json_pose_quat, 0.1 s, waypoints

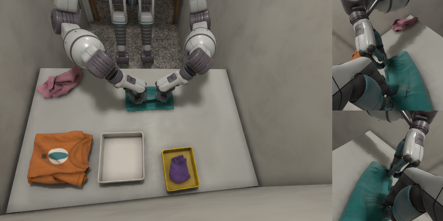R 625 -27 63, 12 1 -99, 20 98 3, 0, tips 18 51 153, 31 64 155, 7 61 153. L 627 108 66, 12 -2 -99, -21 98 -4, 0, tips 20 -47 154, 30 -66 156, 7 -56 151. Base. Camera 1035 -42 822, -40 18 -90, 14 98 13
{"right": {"position": [0.625, -0.027, 0.063], "rotation": [0.061, 0.100, 0.993, 0.011], "gripper": 0.000, "thumb": [0.018, 0.051, 0.153], "index": [0.031, 0.064, 0.155], "middle": [0.007, 0.061, 0.153]}, "left": {"position": [0.627, 0.108, 0.066], "rotation": [0.058, -0.105, 0.993, -0.014], "gripper": 0.000, "thumb": [0.020, -0.047, 0.154], "index": [0.030, -0.066, 0.156], "middle": [0.007, -0.056, 0.151]}, "base": [0.000, 0.000, 0.000]}

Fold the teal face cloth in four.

{"right": {"position": [0.638, -0.027, 0.052], "rotation": [0.052, 0.100, 0.994, 0.012], "thumb": [0.025, 0.078, 0.141], "index": [0.028, 0.043, 0.147], "middle": [0.007, 0.055, 0.150]}, "left": {"position": [0.639, 0.108, 0.056], "rotation": [0.051, -0.105, 0.993, -0.016], "thumb": [0.024, -0.077, 0.142], "index": [0.029, -0.042, 0.146], "middle": [0.006, -0.055, 0.150]}}
